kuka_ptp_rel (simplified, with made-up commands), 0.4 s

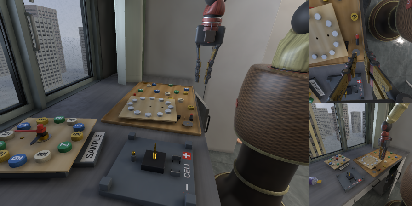R joints -29 -3 36 117 0 29 -69, 370 193 201, 0 0 -100, -99 -14 0, 19. Torso joints 263. Base. Camera 319 812 334, 34 -86 -39, -92 -38 5

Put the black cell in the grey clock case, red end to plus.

PTP_REL {A1 -1.06, A2 -0.41, A3 0.02, A4 0.40, A5 -0.68, A6 -0.14, A7 1.64}
SET_base({forward 19.6, left -23.7, turn_left 0.00})
